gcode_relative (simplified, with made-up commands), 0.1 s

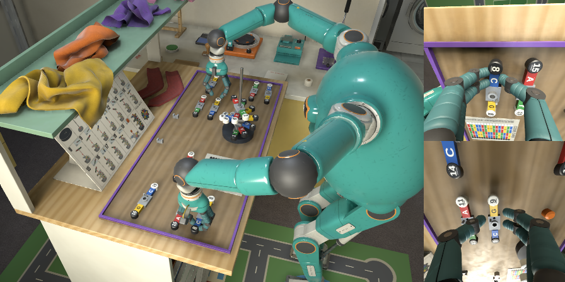R 553 -186 66, -5 9 -99, -100 -3 5, 29, tips 0 -24 145, 12 22 147, -12 22 146. L 423 438 32, -5 -8 -100, 100 -6 -5, 12, tips 0 15 145, 12 -14 146, -12 -15 146. Base. Camera 185 1049 930, 23 -72 -66, -95 -30 0

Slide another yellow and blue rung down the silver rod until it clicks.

T1 G91 G1 X0.0 Y0.0 Z0.0 A0.0 B0.0 C0.0 S29.1
T2 G91 G1 X1.1 Y-6.1 Z12.8 A0.0 B0.0 C-2.1 S0.6
T2 M100 (index) 0.0 1.0 0.2
